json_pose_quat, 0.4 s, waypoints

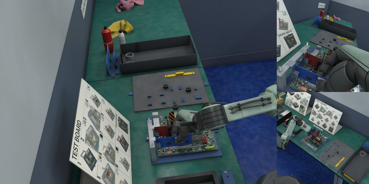R 601 178 71, 34 4 -94, 23 -97 5, 2, tips 19 45 148, 32 66 150, 6 66 149, -14 51 67. Base. Camera 490 1070 991, 20 -77 -61, -98 -16 -12
{"arm": {"position": [0.601, 0.178, 0.071], "rotation": [0.002, 0.977, 0.118, 0.176], "gripper": 0.002, "thumb": [0.019, 0.045, 0.148], "index": [0.032, 0.066, 0.150], "middle": [0.006, 0.066, 0.149], "ring": [-0.014, 0.051, 0.067]}, "base": [0.000, 0.000, 0.000]}

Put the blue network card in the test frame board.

{"arm": {"position": [0.600, 0.177, 0.059], "rotation": [0.000, 0.977, 0.118, 0.176], "gripper": 0.000, "thumb": [0.023, 0.075, 0.135], "index": [0.028, 0.053, 0.145], "middle": [0.006, 0.051, 0.141]}}
